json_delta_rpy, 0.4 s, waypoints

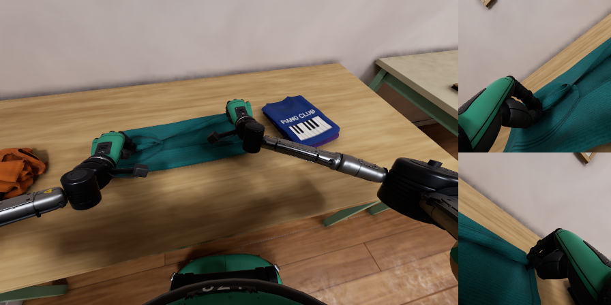R 620 -49 28, 56 7 -82, 82 11 57, 0, tips 18 54 119, 24 58 127, 4 50 123, -12 48 122, -28 50 109. L 486 276 33, 49 7 -87, -86 -12 -50, 0, tips 15 -41 124, 23 -52 126, 7 -50 125, -13 -47 122, -27 -49 109. Base. Camera 144 -5 461, 59 -5 -81, -7 -100 1

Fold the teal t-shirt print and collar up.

{"right": {"position": {"x": -0.4, "y": -0.3, "z": 0.3}, "rotation": {"roll": -0.4, "pitch": 1.5, "yaw": 0.0}, "thumb": {"thumb_x": 2.9, "thumb_y": 25.5, "thumb_z": -17.7}, "index": {"index_x": -4.7, "index_y": -28.4, "index_z": -14.2}, "middle": {"middle_x": 0.2, "middle_y": -7.7, "middle_z": -4.0}, "ring": {"ring_x": 0.0, "ring_y": -0.1, "ring_z": 0.0}, "little": {"little_x": 0.1, "little_y": 0.0, "little_z": 0.0}}, "left": {"position": {"x": -0.2, "y": 0.9, "z": 0.3}, "rotation": {"roll": 0.0, "pitch": 1.0, "yaw": 0.0}, "thumb": {"thumb_x": 6.6, "thumb_y": -44.1, "thumb_z": -28.7}, "index": {"index_x": -5.2, "index_y": 28.1, "index_z": -15.3}, "middle": {"middle_x": -1.8, "middle_y": 13.2, "middle_z": -7.5}, "ring": {"ring_x": 0.0, "ring_y": 0.1, "ring_z": 0.0}, "little": {"little_x": -0.1, "little_y": -0.8, "little_z": -0.1}}, "base": {"forward": -0.1, "left": 0.0, "turn_left": 0.0}}
